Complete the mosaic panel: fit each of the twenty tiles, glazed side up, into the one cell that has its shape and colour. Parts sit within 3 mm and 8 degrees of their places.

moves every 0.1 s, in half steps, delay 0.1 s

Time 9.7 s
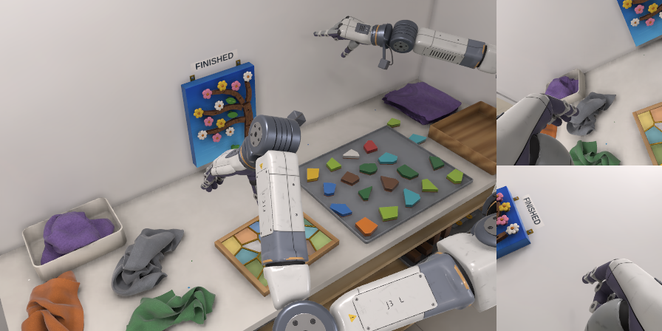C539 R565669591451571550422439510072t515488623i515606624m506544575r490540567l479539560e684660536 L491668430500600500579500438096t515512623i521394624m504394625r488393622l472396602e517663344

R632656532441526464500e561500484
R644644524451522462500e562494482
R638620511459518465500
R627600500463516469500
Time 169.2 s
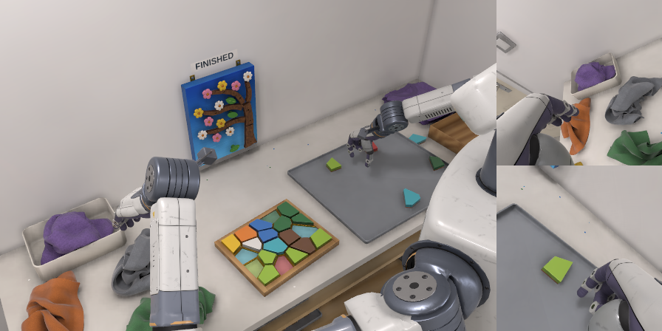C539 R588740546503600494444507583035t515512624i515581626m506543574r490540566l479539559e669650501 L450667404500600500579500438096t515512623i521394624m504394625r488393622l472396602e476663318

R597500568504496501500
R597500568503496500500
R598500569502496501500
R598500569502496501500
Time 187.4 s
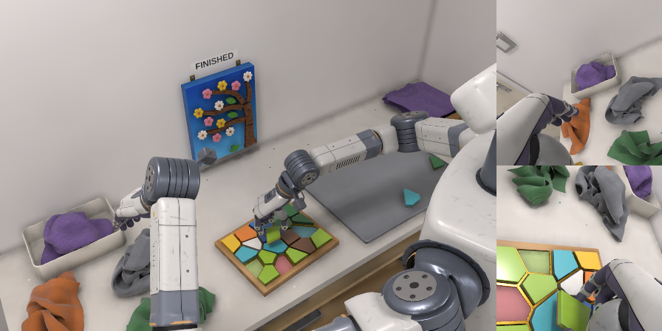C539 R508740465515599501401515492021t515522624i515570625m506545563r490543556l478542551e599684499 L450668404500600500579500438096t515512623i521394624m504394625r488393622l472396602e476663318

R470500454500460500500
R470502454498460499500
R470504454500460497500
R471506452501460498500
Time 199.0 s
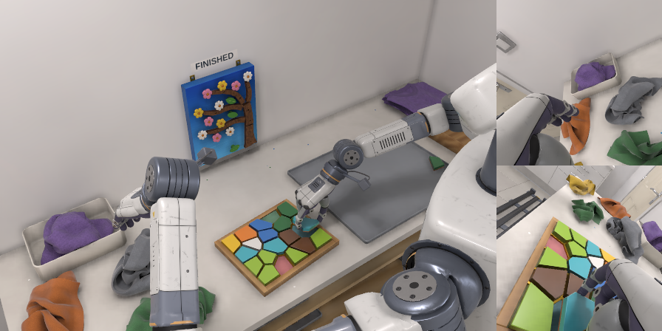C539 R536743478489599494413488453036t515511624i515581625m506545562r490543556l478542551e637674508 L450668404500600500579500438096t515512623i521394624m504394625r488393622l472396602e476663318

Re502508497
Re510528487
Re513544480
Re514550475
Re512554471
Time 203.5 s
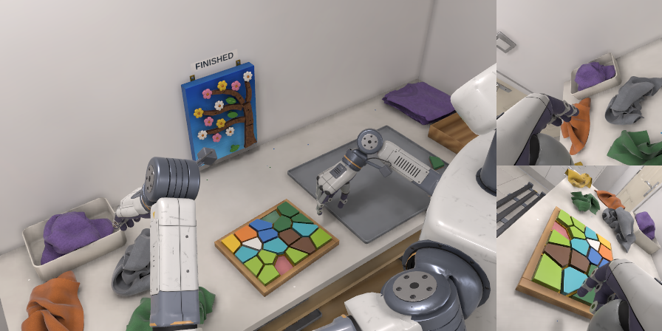C539 R556740491491600496410490458034t515512624i515579625m506544574r490540566l479539559e646719464 L450667404500600500579500438096t515512623i521394624m504394625r488393622l472396602e476663318

R598502564501510498500t500503500e564478499
R599502562501510496500t500504500e560478498
R599500562501510496500t500501500i500498500e554476499
R599500562501510496500t500505499i500493499m500500498r500500498l501500499e550478498
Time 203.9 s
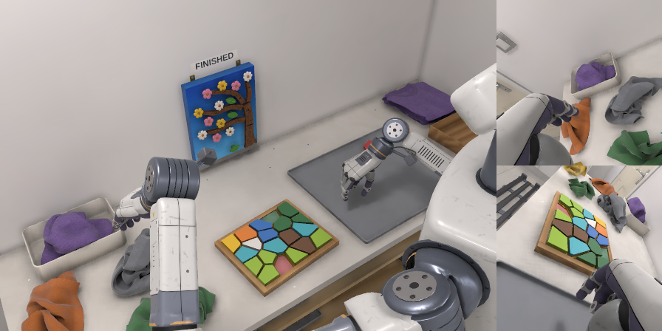C539 R576740504492600497407492464029t515516624i515577625m506544575r490540566l478539560e659715463 L450667404500600500579500438096t515512623i521394624m504394625r488393622l472396602e476663318

R598500564501510496500t500502500i500498500m500500499r500500499l501500500
R596500562501510496500t500501500i500502500
R597500561502510497500m500500501r500500501
R597500561502510497500
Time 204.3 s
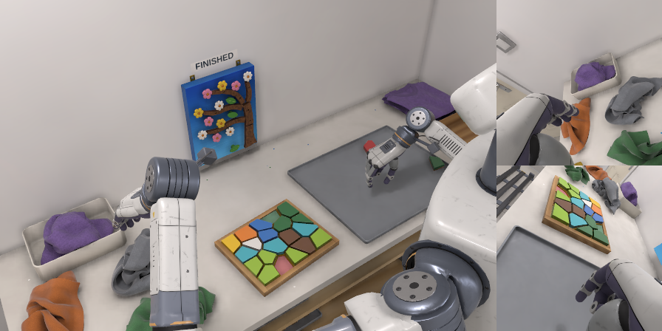C539 R596740516494600498405494471026t515518624i515575625m506544573r490540565l479539560e667710464 L450668404500600500579500438096t515512623i521394624m504394625r488393622l472396602e476663318

R599500562501510496500
R596500562500510497500
R596502562500510497500
R597502561501510496500
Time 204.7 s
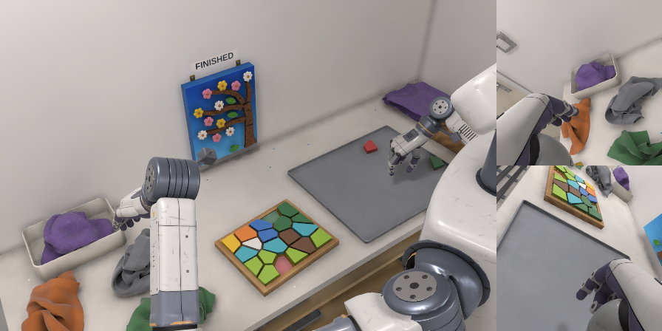C539 R616740529495600499403495478027t515518624i515576625m506544574r490540566l479539560e673705466 L450667404500600500579500438096t515512623i521394624m504394625r488393622l472396602e476663318

R599500562501510496500
R597500561501510496500
R594504561501510496500
R586512555501510496500
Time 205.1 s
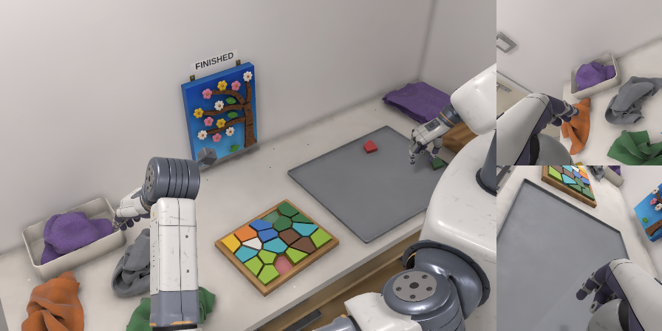C539 R636740541497600499401497485027t515518624i515576625m506544574r490540566l479539560e676699472 L450667404500600500579500438096t515512623i521394624m504394625r488393622l472396602e476663318

R574518548502510497500
R549524531502510497500
R525522517501510496500
R508516506
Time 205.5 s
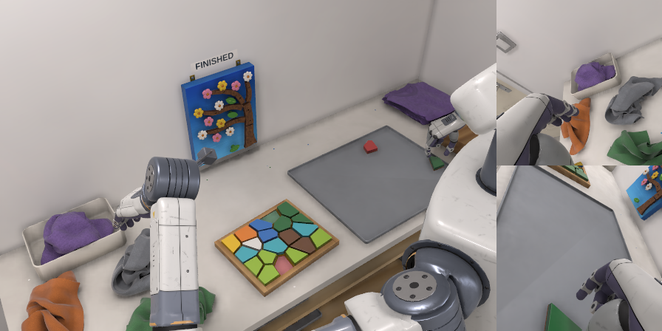C539 R649744550499600500400499492027t515518624i515576625m506544574r490540566l479539560e675695476 L450667404500600500579500438096t515512623i521394624m504394625r488393622l472396602e476663318

R502506501
hold
hold
hold
R498510516500502513500
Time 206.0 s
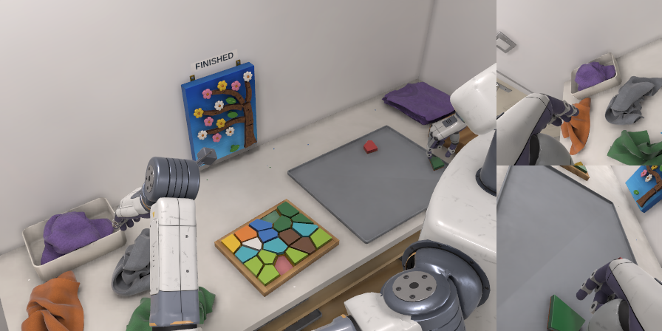C539 R650745550500600500400500494027t515518624i515576625m506544574r490540566l479539560e675695476 L450668404500600500579500438096t515512623i521394624m504394625r488393622l472396602e476663318

R498518529498502522500
R497520526499502517500
R499516512
R497512498
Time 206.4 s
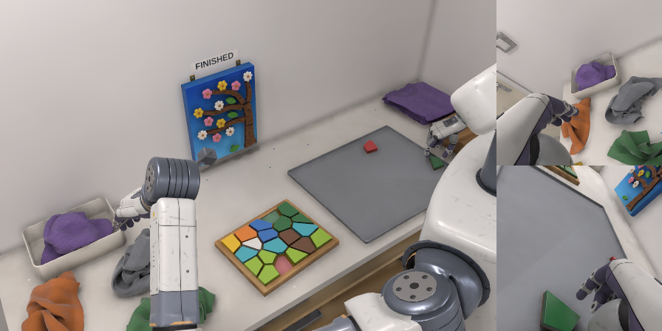C539 R649748555490599499401490495027t515518624i515576625m506544574r490540566l479539560e671695480 L450668404500600500579500438096t515512623i521394624m504394625r488393622l472396602e476663318

R497504495
R491502493
R486502492
R485502490
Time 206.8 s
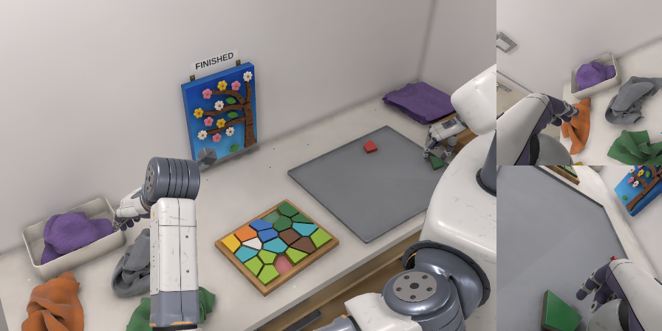C539 R648749553490599500401490495028t515517624i515576625m506544574r490540566l479539560e671696479 L450667404500600500579500438096t515512623i521394624m504394625r488393622l472396602e476663318

R485502490499500502500
R488502493
R494500495
R498494499
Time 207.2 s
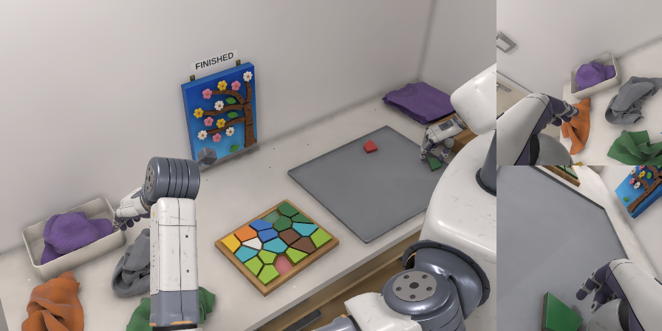C539 R645749552490599499401490495028t515517624i515576625m506544574r490540566l479539560e671698477 L450668404500600500579500438096t515512623i521394624m504394625r488393622l472396602e476663318

R501486498501500498500
R503480490500500490500
R508480481501500483500
R506486482501500483500
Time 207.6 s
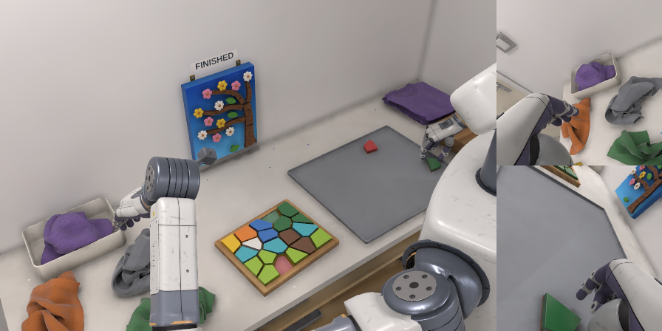C539 R645747550494600500400494495028t515517624i515576625m506544574r490540566l479539560e674697475 L450668404500600500579500438096t515512623i521394624m504394625r488393622l472396602e476663318

R503492490
R501496496500500497500
hold
hold
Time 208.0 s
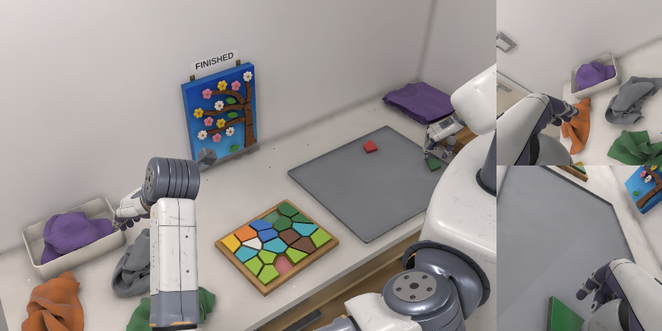C539 R646745548500600500400500495028t515517624i515576625m506544574r490540566l479539560e676697473 L450668404500600500579500438096t515512623i521394624m504394625r488393622l472396602e476663318

hold
R502518501500496500500
R503532502500492500500
R503536502
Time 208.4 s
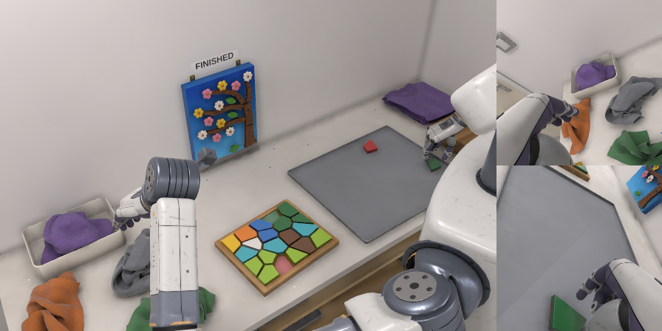C539 R647748548500600500400500492028t515517624i515576625m506544574r490540566l479539560e675697474 L450668404500600500579500438096t515512623i521394624m504394625r488393622l472396602e476663318

R500526503
R500514500
hold
R500500500
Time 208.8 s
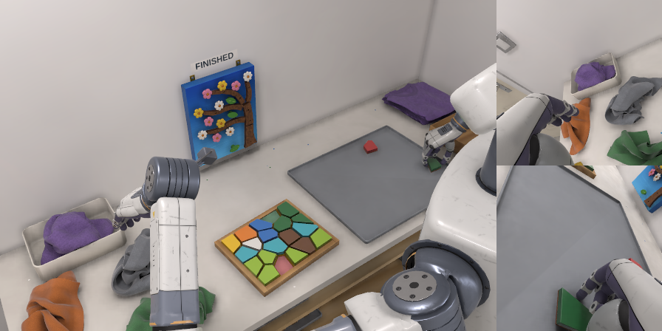C539 R647751549500600500400500491028t515517624i515576625m506544574r490540566l479539560e673698475 L450667404500600500579500438096t515512623i521394624m504394625r488393622l472396602e476663318

Rt500505500i500495500
hold
Rt500505500
Rt500504500i500496500
Rt500504500i500496500
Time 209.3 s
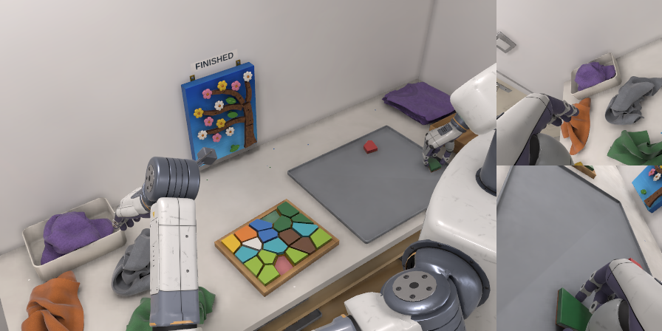C539 R647752549500600500400500491020t515523624i515571625m506544574r490540566l479539560e673698475 L450668404500600500579500438096t515512623i521394624m504394625r488393622l472396602e476663318

Rt500501500i500498500
Rt500503499i500497499r500500499l500500499
Rt501508498i501492498m500500497r500500497l500500498
Rt501511498i501489498l500500497
Rm500500497r500500497
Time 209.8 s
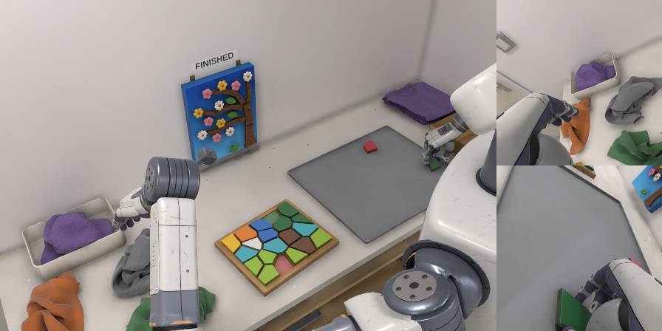C539 R647752549500600500400500491018t515524624i515570625m506544572r490540564l479539558e673698475 L450668404500600500579500438096t515512623i521394624m504394625r488393622l472396602e476663318

R500492500t500511498m500500497r500500497l501500497
R500480500i501489498m500500497r500500497
R490464497500504500500m500500497r500500497l501501498
R471448488500510497500t501511498m500500497r500500497l500500498
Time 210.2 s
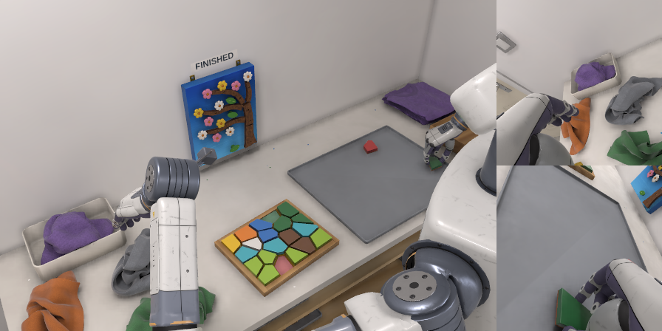C539 R646748549500600500400500492017t515524624i515570625m507544568r490540561l479539555e674698474 L450668404500600500579500438096t515512623i521394624m504394625r488393622l472396602e476663318

R443448476499520494500
R416462465501530493500m500500497r500501497l500500498
R397480460499534494500
R389492457499534494500m500500497
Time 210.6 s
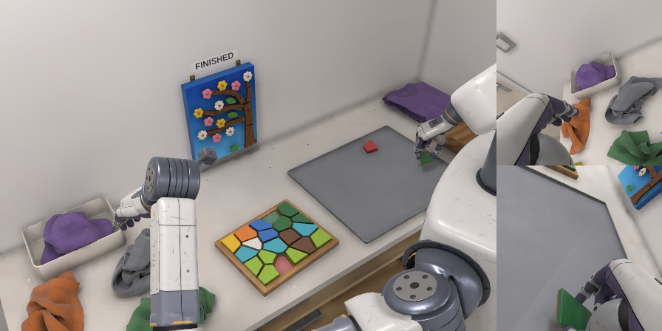C539 R631740542504600500401504510017t515524624i515570625m507544565r490540557l479540553e675703467 L450667404500600500579500438096t515512623i521394624m504394625r488393622l472396602e476663318

R389498457498536493500m500501498r499501499l500501499
R388500455498536493500
R389500457497536495500e461534488
R389500457497536495500r500502499l500501499e452536493
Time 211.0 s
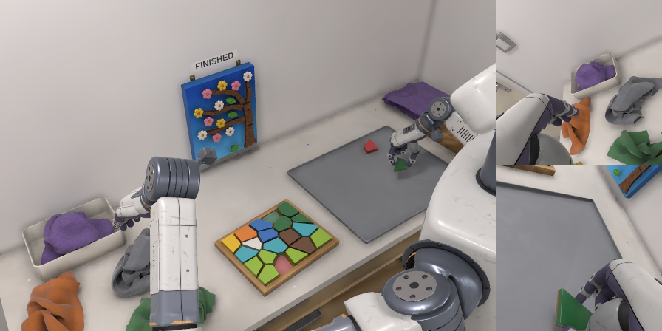C539 R609740534509600497406510534018t515524624i515570625m507545563r490541557l478541552e670709463 L450667404500600500579500438096t515512623i521394624m504394625r488393622l472396602e476663318

R388500455497536495500e444534500
R389500457497536495500e438532505
R389500457497536495500e427532506
R389500457497536495500e415532507
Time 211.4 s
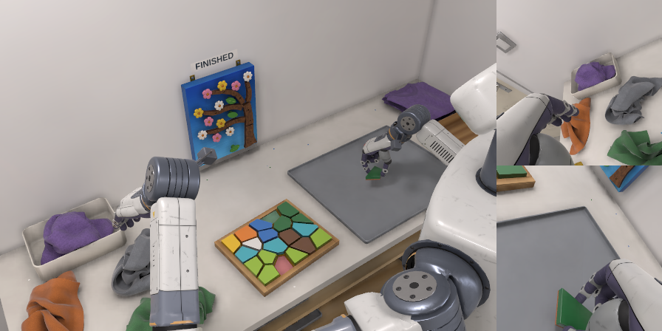C539 R587740525512599492418514556018t515524624i515570625m507545563r490543556l478542551e657716463 L450668404500600500579500438096t515512623i521394624m504394625r488393622l472396602e476663318

R389498457497532495500e408528507
R389500457495528496500
R391500458497518498500
R389500457
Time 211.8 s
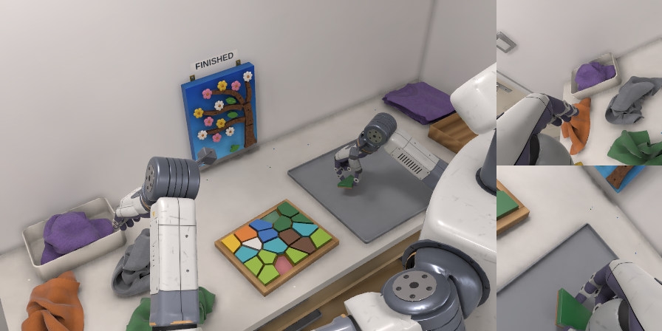C539 R564740516513598487431518570018t515525624i515570625m507545563r490543556l478542551e638721464 L450668404500600500579500438096t515512623i521394624m504394625r488393622l472396602e476663318

R389500457500502500500
R392500456
R390500455
R390500455
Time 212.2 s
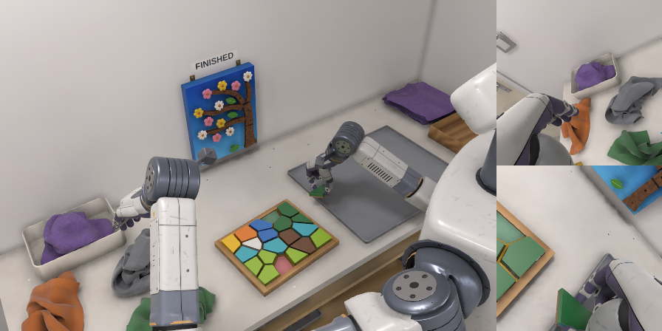C539 R542740507513598487432519571018t515525624i515570625m507545563r490543556l478542551e620722464 L450668404500600500579500438096t515512623i521394624m504394625r488393622l472396602e476663318

R389500454
R389500454e423480511
R396502457e440470532
R407508463e449466539
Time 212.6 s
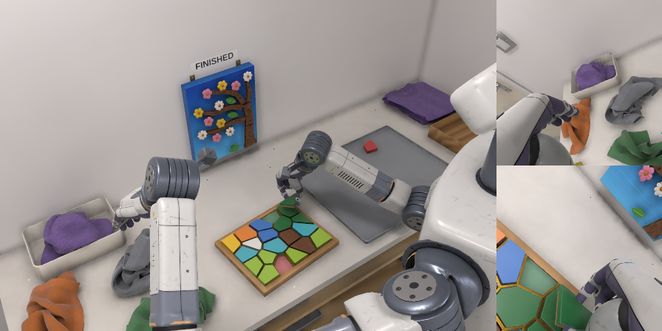C539 R519740497513598487432519571018t515525624i515570625m507545563r490543556l478542551e604718466 L450668404500600500579500438096t515512623i521394624m504394625r488393622l472396602e476663318

R431512471e460474525
R454516481
R479514491
R492506497
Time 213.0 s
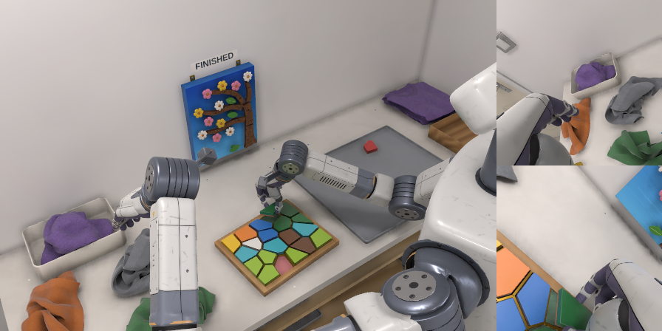C539 R509743493513598487432518571018t515525624i515570625m507545563r490543556l478542551e598715469 L450668404500600500579500438096t515512623i521394624m504394625r488393622l472396602e476663318

hold
hold
hold
R500512500
R500522500
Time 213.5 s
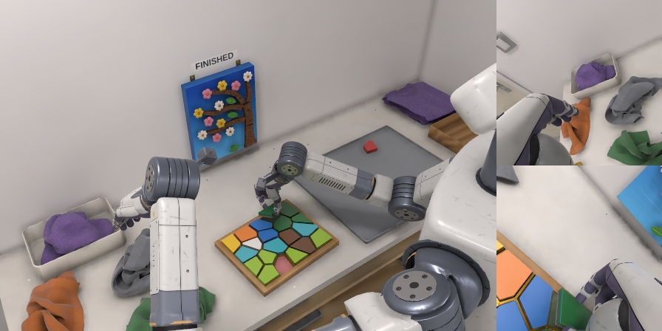C539 R509743493513598487432518571018t515525624i515570625m507545563r490543556l478542551e598715468 L450668404500600500579500438096t515512623i521394624m504394625r488393622l472396602e476663318

R500524500e506500502
R499516502e505496509
R499508504e503496510
Rt500508498i502491498e499498504
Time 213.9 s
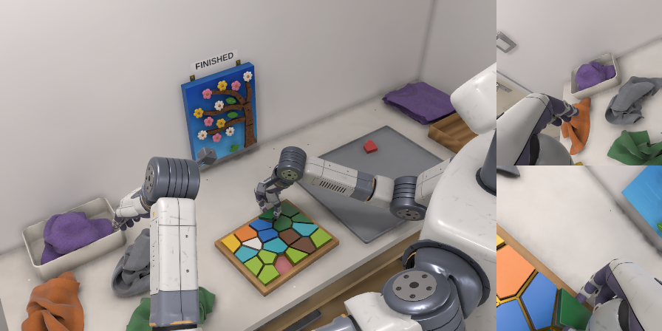C539 R509747493513598487432518571018t515524624i515570625m507545563r490543556l478542551e599715469 L450668404500600500579500438096t515512623i521394624m504394625r488393622l472396602e476663318

Rt500503499i501497499
Rt500499500i500501500
Rt500497500i499504500
Rt500495500i499505500
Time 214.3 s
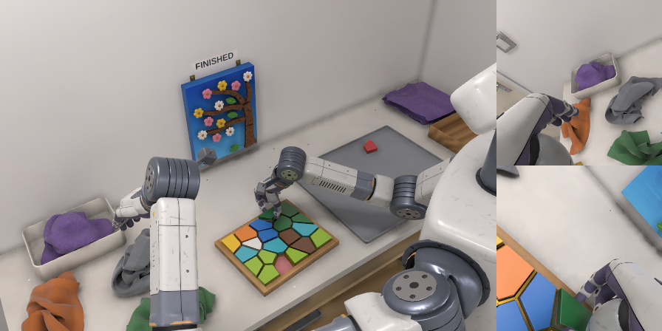C539 R509747494513598487432518571021t515522624i515571625m507545563r490543556l478542551e599715469 L450668404500600500579500438096t515512623i521394624m504394625r488393622l472396602e476663318

Ri500504500
Ri500503500
Ri500502500
R500500500
R500490500i500502500
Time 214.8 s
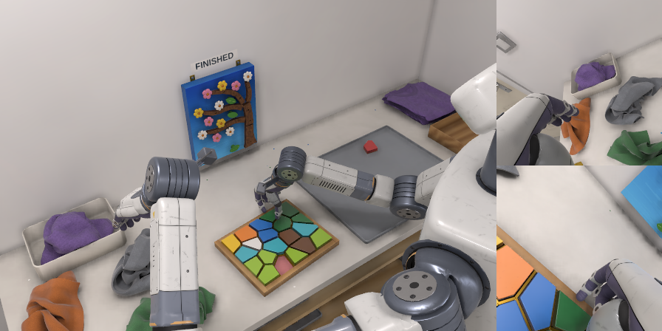C539 R509747494513598487432518571026t515519624i515575625m507545563r490543556l478542551e599715469 L450668404500600500579500438096t515512623i521394624m504394625r488393622l472396602e476663318

R503476502i500501500
R521466519502506501500i500499500m500499504r500499504l500499503
R543466539502512501500t500493500i500506500m500498507
R567476560503514502500t500490500i500509500m500498508r500498507l501498506
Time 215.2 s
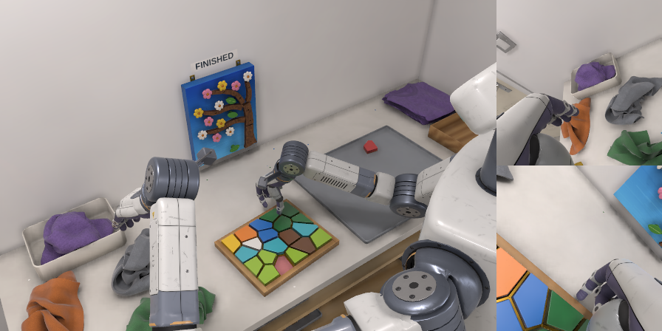C539 R513741497511599487434517573028t515517624i515577625m507544567r490542559l478541553e602714471 L450668404500600500579500438096t515512623i521394624m504394625r488393622l472396602e476663318

R580486573503514502500m500500506
R588496579503514502500m500501504r500501503l500500503
R588498579503514502500r500500502l500500502
R588500576503514502500m500500502r500500502l500500502
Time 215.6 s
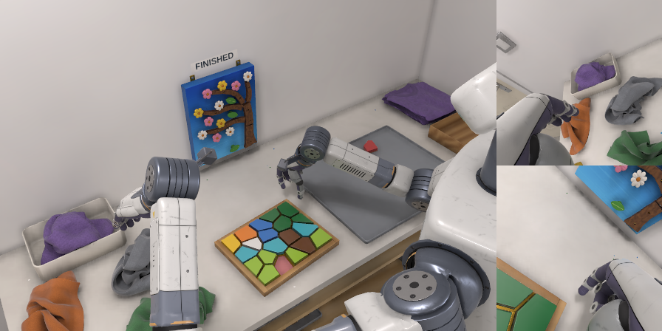C539 R529740512508599488441514580040t515509624i515585625m507544573r490542563l478540558e616715476 L450667404500600500579500438096t515512623i521394624m504394625r488393622l472396602e476663318

R586500578504514501500
R588502579504514501500
R588502579504514501500r500499501e569484519
R586500578503514502500
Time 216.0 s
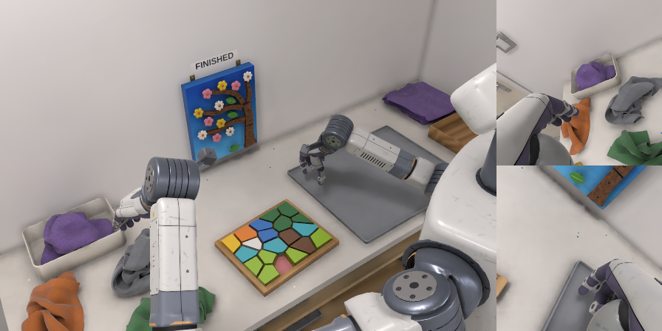C539 R547740528506599490449511585041t515508624i515585625m507543574r490541565l478539559e630713480 L450668404500600500579500438096t515512623i521394624m504394625r488393622l472396602e476663318

R588498579503514502500
R588500576504514501500
R586500578504514501500
R588500579506514502500
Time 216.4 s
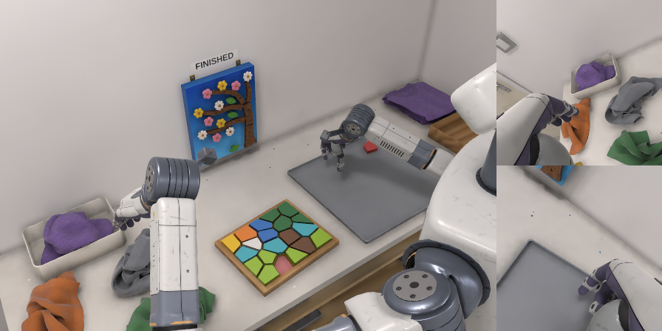C539 R565740544504600492458508590041t515508624i515585625m507543574r490540566l478539559e641709482 L450668404500600500579500438096t515512623i521394624m504394625r488393622l472396602e476663318

R588500579506514502500
R588502576504514501500
R586500578504514501500
R586502578504514501500
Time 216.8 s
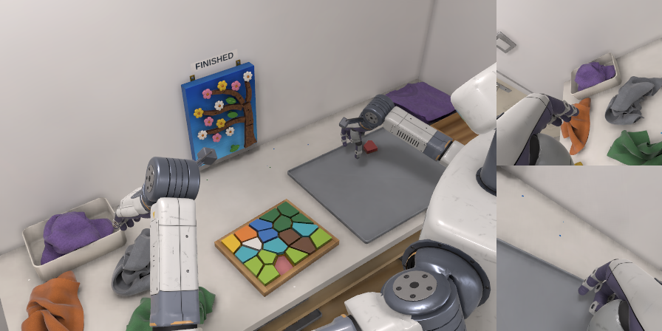C539 R582740560502600495467505594041t515508624i515585625m507543574r490540566l478539559e649705484 L450668404500600500579500438096t515512623i521394624m504394625r488393622l472396602e476663318

R585504577504514501500
R577512568504514501500
R566518559504514501500
R544522537506514499500
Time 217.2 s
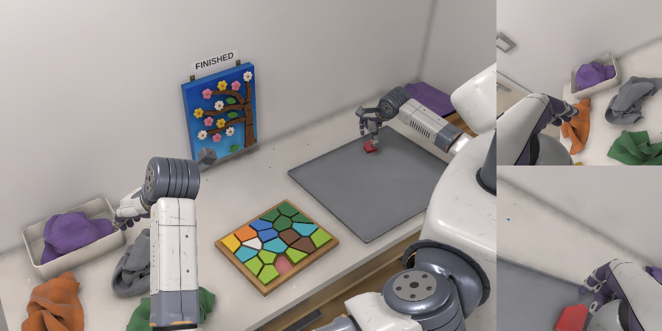C539 R598742574500600497476503597041t515508624i515585625m507543574r490540566l478539559e653702485 L450667404500600500579500438096t515512623i521394624m504394625r488393622l472396602e476663318

R522522520506514499500
R508516506
R502506501502504501500
hold
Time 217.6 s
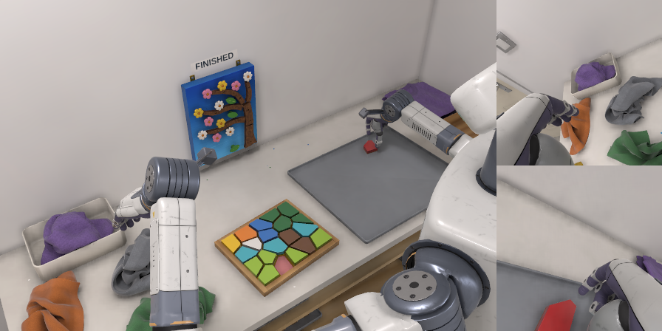C539 R601745577500600500482500598041t515508624i515585625m507543574r490540566l478539559e652703485 L450668404500600500579500438096t515512623i521394624m504394625r488393622l472396602e476663318

hold
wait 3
R497500500
hold
hold
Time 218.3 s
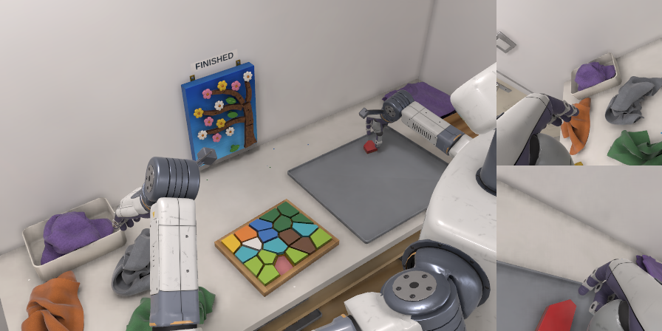C539 R601745577500600500483500598041t515508624i515585625m507543574r490540566l478539559e652703485 L450668404500600500579500438096t515512623i521394624m504394625r488393622l472396602e476663318

hold
R500516500500498500500
R499532502501496498500
R500536500
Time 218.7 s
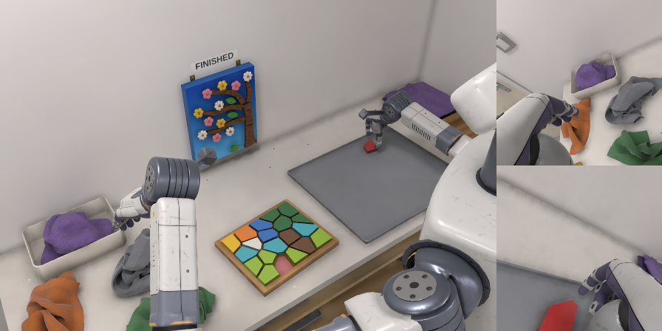C539 R601748577500600500481500598041t515508624i515585625m507543574r490540566l478539559e652704484 L450667404500600500579500438096t515512623i521394624m504394625r488393622l472396602e476663318

R500526500
R502514501
hold
hold
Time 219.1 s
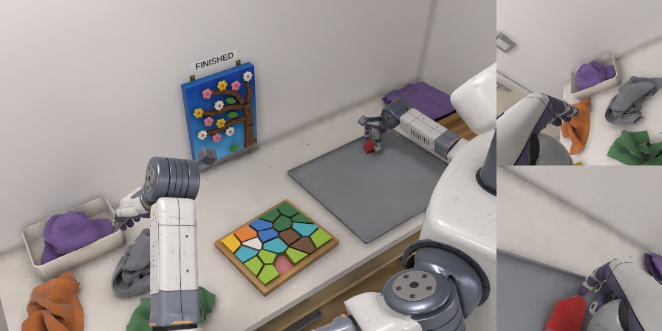C539 R601752577501600500481500598041t515508624i515585625m507543574r490540566l478539559e651704484 L450668404500600500579500438096t515512623i521394624m504394625r488393622l472396602e476663318

Rt500505500i500495500
R500500500
Rt500505500i500495500
Rt500504500i500495500
Rt500503500i500495500
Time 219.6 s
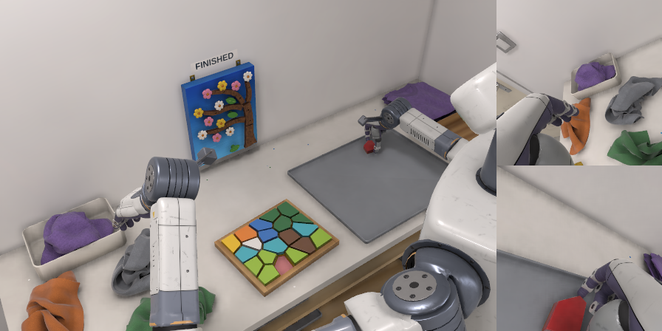C539 R601751577501600500481500598032t515514624i515579625m507543574r490540566l478539559e651704484 L450668404500600500579500438096t515512623i521394624m504394625r488393622l472396602e476663318

Rt500499500i500499500
Rt501504500i501496500m500500499
Rt501509499i501492499m500500497r500500497l501500498
R500498500t501512499i501489499
R500488500m500500497r500500497l501501497
R497474498t500513498i501488498m500500497r500500497
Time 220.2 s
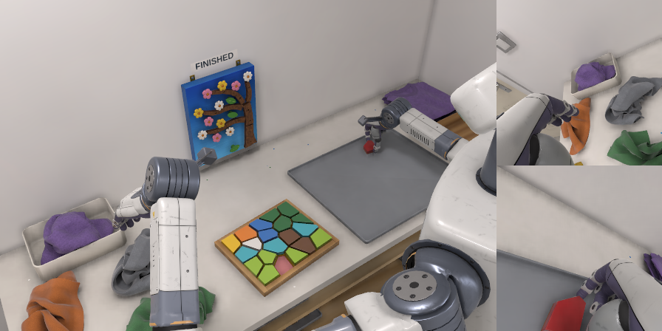C539 R601751577501600500481500598030t515515624i515577625m507543571r490540563l479540557e651704484 L450668404500600500579500438096t515512623i521394624m504394625r488393622l472396602e476663318

R490456484502498501500m500500497r500500497l500500498
R479444466502496501500m500500497r500500497l500500498
R463452440502496501500t501512499m500500497r500500497l500500498
R446468420502496501500
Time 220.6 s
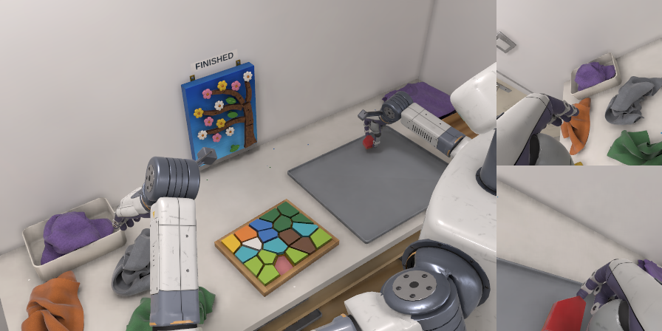C539 R597741571500600502479498598030t515515624i515577625m507544567r490540560l479540554e654704482 L450667404500600500579500438096t515512623i521394624m504394625r488393622l472396602e476663318

R437488408502494501500m500500497r500501497l500501498
R437496405502494501500e503524470
R439502406502494501500
R439500406m500501498r499501499l500501498
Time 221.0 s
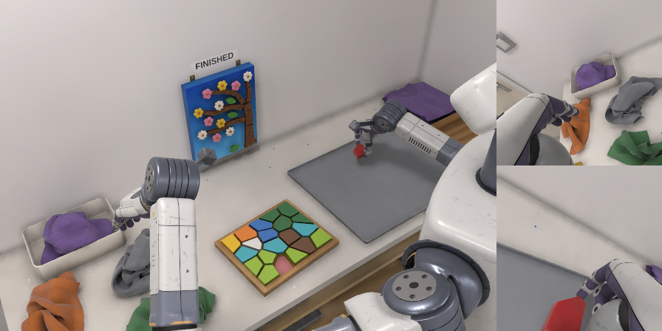C539 R584740552499600504475496597030t515515624i515577625m507544565r490541557l478541552e655709476 L450668404500600500579500438096t515512623i521394624m504394625r488393622l472396602e476663318

R437500405503496500500
R437500405503494500500
R437500405502494501500m500501499r500502499
R437500405500494500500
